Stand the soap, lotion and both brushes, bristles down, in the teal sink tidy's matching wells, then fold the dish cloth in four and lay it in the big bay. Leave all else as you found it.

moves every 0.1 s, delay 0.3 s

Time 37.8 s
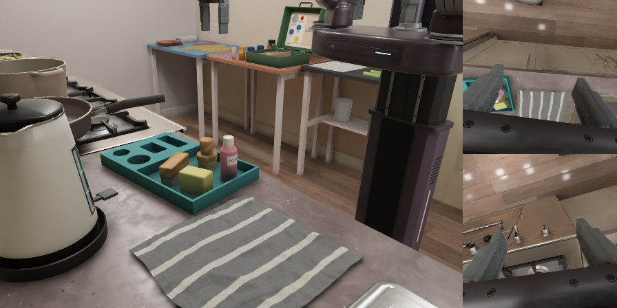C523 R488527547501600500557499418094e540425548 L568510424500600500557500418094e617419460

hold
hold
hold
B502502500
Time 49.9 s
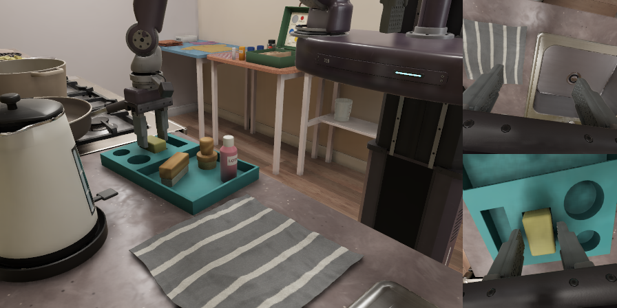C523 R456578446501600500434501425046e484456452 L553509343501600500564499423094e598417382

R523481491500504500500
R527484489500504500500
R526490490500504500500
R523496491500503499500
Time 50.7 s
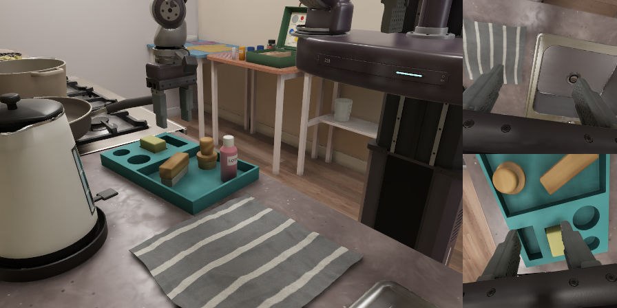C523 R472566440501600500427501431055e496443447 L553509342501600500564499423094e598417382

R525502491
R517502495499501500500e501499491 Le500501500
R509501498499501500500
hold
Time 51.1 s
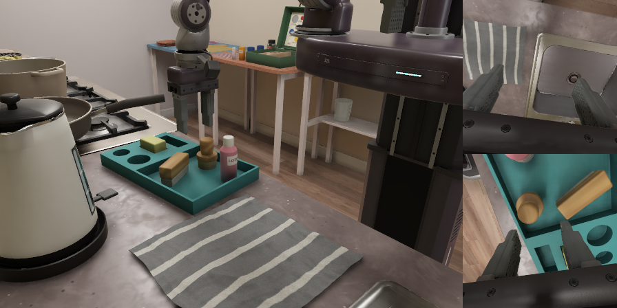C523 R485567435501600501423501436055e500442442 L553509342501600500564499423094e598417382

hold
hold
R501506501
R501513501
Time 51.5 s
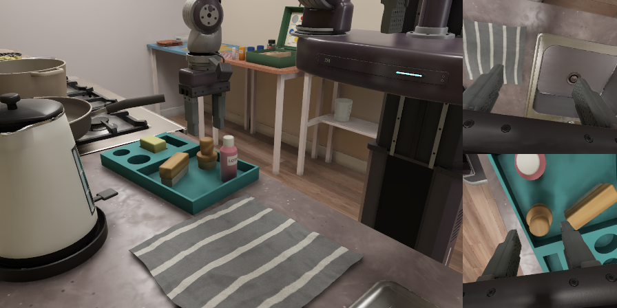C523 R488568434501600500423501437055e500442441 L553509342501600500564500423094e598418382

R501519501
R501521501
R501518501e488517493 Le500501500
R502513501e490513494
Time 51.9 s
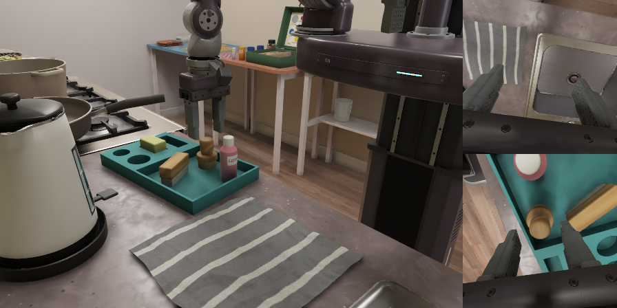C523 R488572434501600500423501437055e497447439 L553509342500600500564500423094e598418382

R502506500e495506498
R501501500e499502500
Re500500500
R501499501500500500470
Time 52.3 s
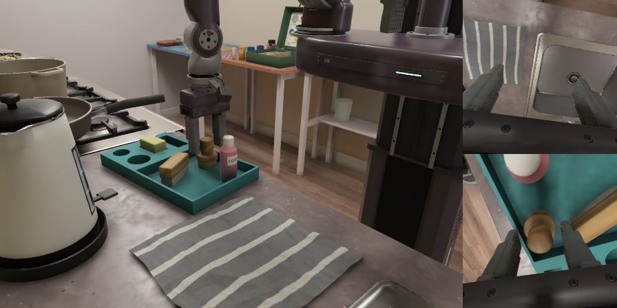C523 R488579434501600501423501437055e493452437 L553509342500600500564500423094e598418382

hold
hold
hold
hold
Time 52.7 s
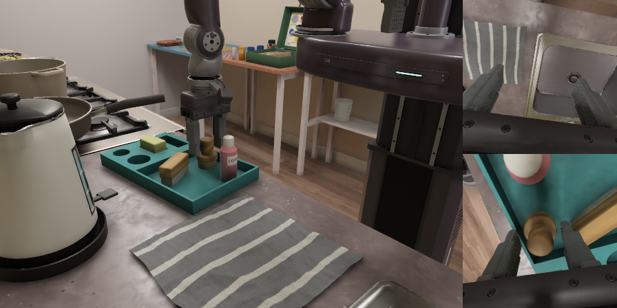C523 R488579434501600500423501437032e493452437 L553509343500600500564500423094e598418382

R501499500500500500494
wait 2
R501492500
R501485500
R501478501
R501474501500501500500e519479509 Le500499500
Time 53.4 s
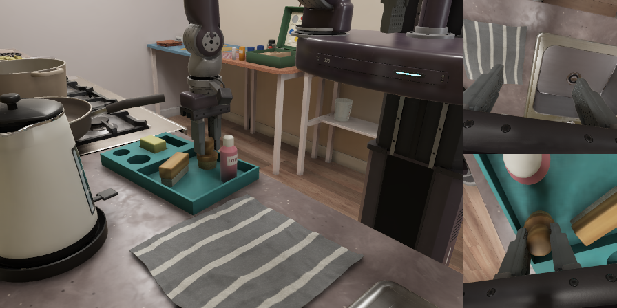C523 R488578434501600500423501437030e494451438 L553509342501600500564500423094e598418382

R498476500500502500500
R494480500500503500500
R482485499500505500500
R469489497500508500500
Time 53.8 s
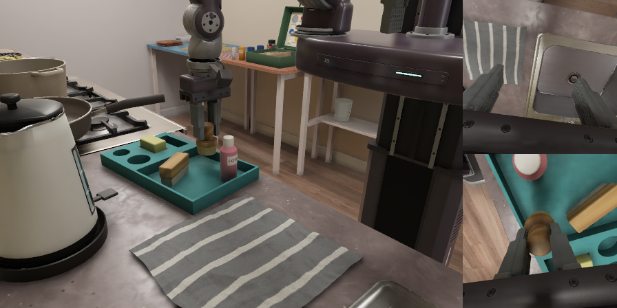C523 R488568434501600500422501438030e500443441 L553509343500600500564500423094e598418382

R459494497500510500500
R453498497500512500500
R452500496500513501500
R454501496500512501500
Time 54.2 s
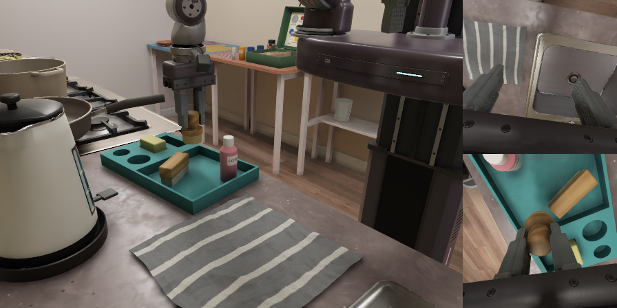C523 R476564433501600500415501447030e499442444 L553509342500600500564500423094e598418382

R462507497500509501500
R472513498500507501500
R484515499500505501500
R494513500
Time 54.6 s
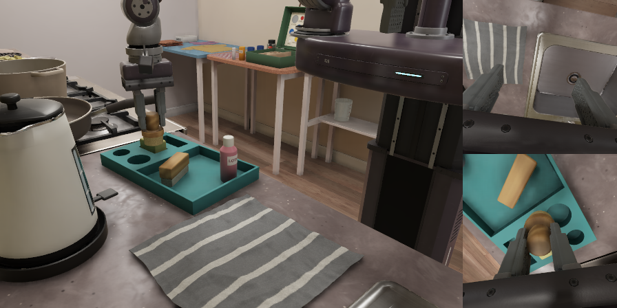C523 R456565431502600500408502462030e490449444 L553509343500600500564500423094e598418382

R500507500500501501500
hold
hold
hold
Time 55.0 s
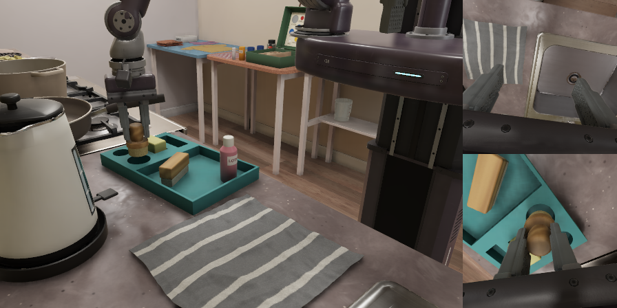C523 R451571430501600500406501467030e487455444 L553509343501600500564499423094e598418382

R501503500
R500507499499500500500
R500509499
R501508500
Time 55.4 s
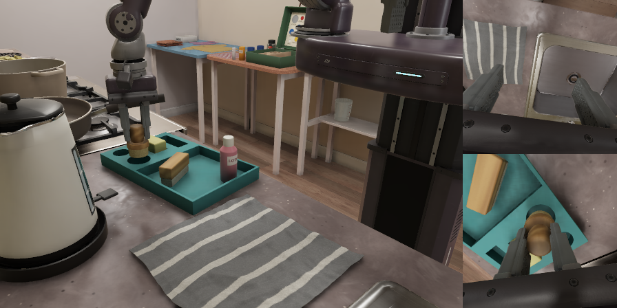C523 R451571430501600500406501467030e486455443 L553509343500600500564500423094e598418382

R501509501
R501510500
R501510500
R501508500
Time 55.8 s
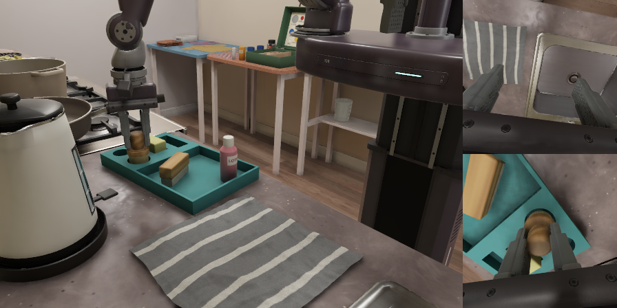C523 R451576430501600500406501467030e485459443 L553509343501600500564499423094e598418382

R501504500
hold
hold
R501500501500500500512
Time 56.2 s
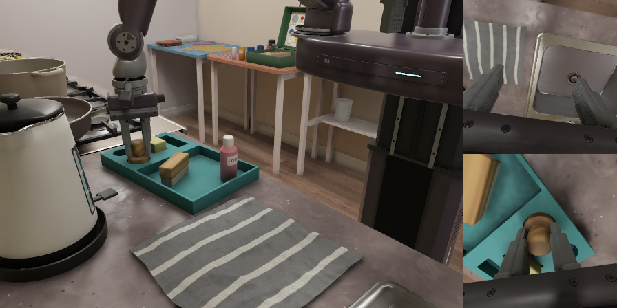C523 R451579430501600500406501467030e484462442 L553509343501600500564499423094e598418382

hold
hold
R501499500
hold
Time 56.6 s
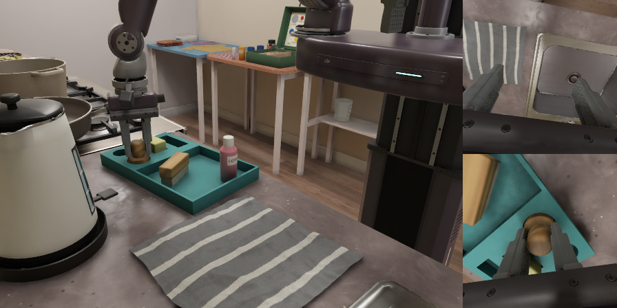C523 R451580430501600500406501467042e484462443 L553509343500600500564500423094e598418382

hold
R501492500
R501484500
R501478500500501500500
R503477500500502500500
R508483497500506500500
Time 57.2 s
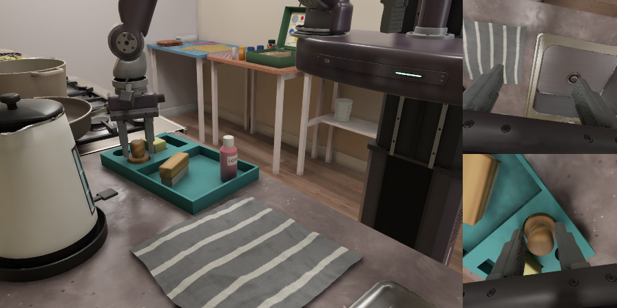C523 R451578430501600500406501467042e485459443 L553509343501600500564499423094e598418382

R514490493500510500500
R518495491500514500500
R520498490500516500511
R520499490500517500500
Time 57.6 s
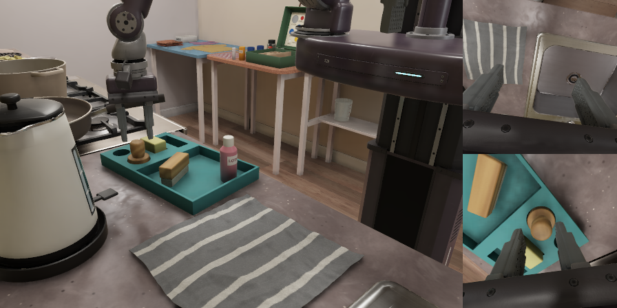C523 R453570429501600500404501473042e488453442 L553509343501600500564499423094e598418382

R520500491500517499500
R519500491500517500500
R519501491500517500500
R520503491500516500500
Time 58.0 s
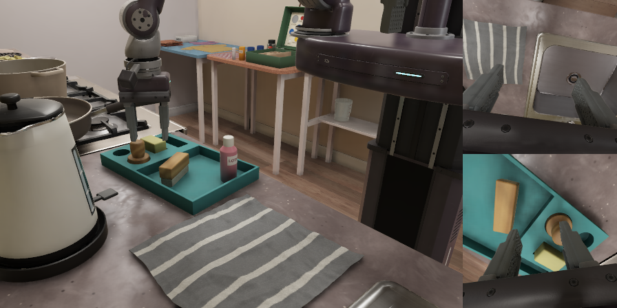C523 R461569425500600500400500497053e492451439 L553509342501600500564499423094e598418382

R520506491500515499500
R514508493500512500500
R508509497500508500500
R504506499
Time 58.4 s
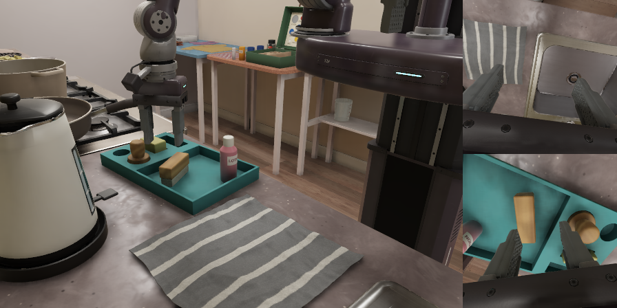C523 R470571421500600500402500522053e495450435 L553509343501600500564499423094e598418382

hold
hold
hold
hold
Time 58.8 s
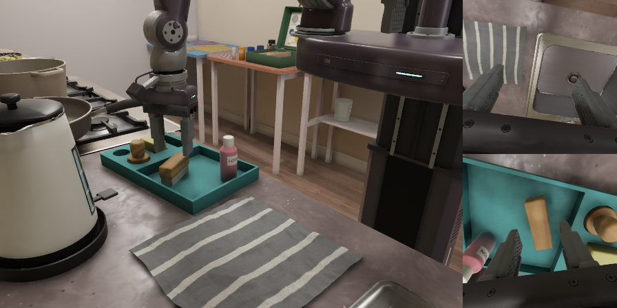C523 R472574419501600501405500531053e495452433 L553509342501600500564500423094e598418382

R501504501
R501509501
R501513501500501500500
R501515501
R501513500
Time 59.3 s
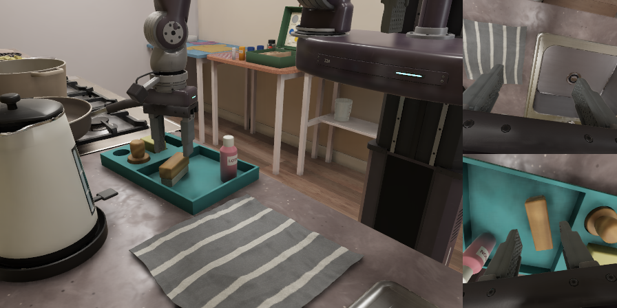C523 R473575420501600501405501531053e494454433 L553509342500600500564500423094e598418382

R501509501
R500504500
R501501500
hold
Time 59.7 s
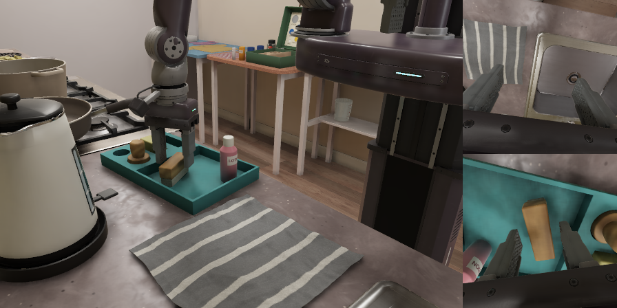C523 R473581420501600501405501532053e492458432 L553509342500600500564500423094e598418382

R501499501500500500471
hold
hold
hold
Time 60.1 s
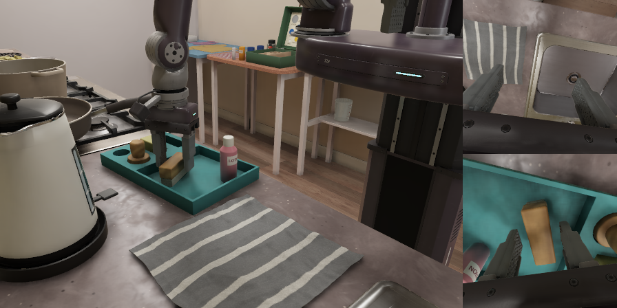C523 R473582420501600501405501532053e492459431 L553509343500600500564500423094e598418382

hold
R501499500500500500493
hold
R501499500500500500504
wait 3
R501491501
R501483502
R500477504500498500500
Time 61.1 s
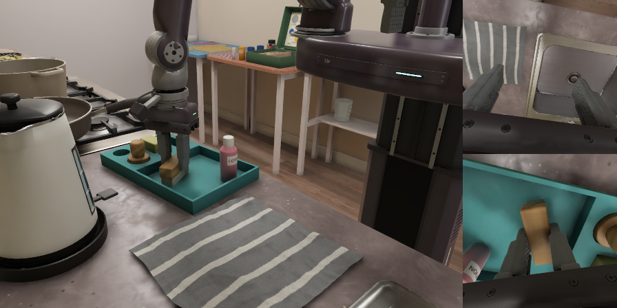C523 R473582420501600501405501532028e492459431 L553509342500600500564500423094e598418382

R500475508500495500500
R499478513500491500500
R498484517500488500500
R497488519500485500500
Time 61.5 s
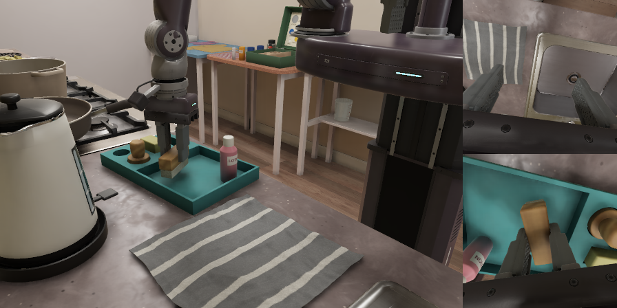C523 R472575421501600500405501530028e495451435 L553509342501600500564500423094e598418382

R496489521500483500500
R497492522501482500500
R497494521501482500500
R497497520501482500500
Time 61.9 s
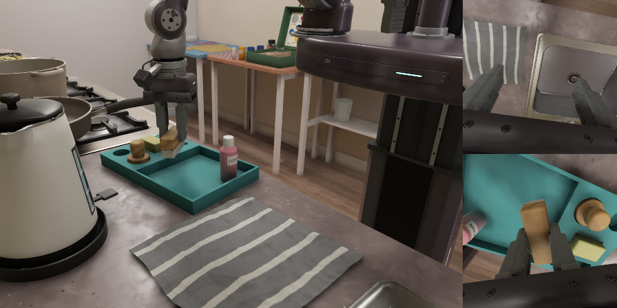C523 R471568428501600500401501510028e496446441 L553509343501600500564500423094e598418382

R497498520500482500500
R498499520500481500500
R498499520500481501500
R497499520501482501500
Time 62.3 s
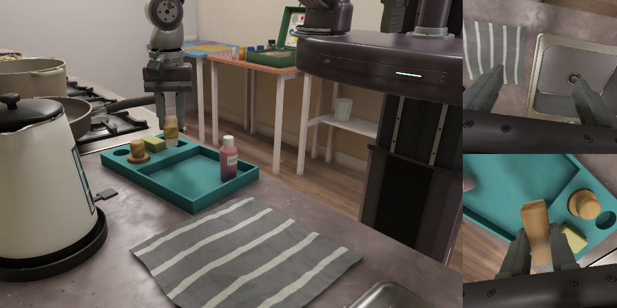C523 R469566437501600500401501483028e495445447 L553509343500600500564500423094e598418382

R497499520501482500500
R497500521500482500500
R497502522500482500500
R497507522501482500500
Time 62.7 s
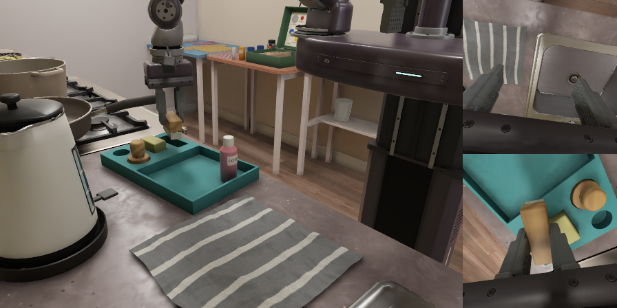C523 R467566445500600500410500456028e494445453 L553509343500600500564500423094e598418382

R497511520501483500500
R499513514500487500500
R500513507500491501500
R501507502
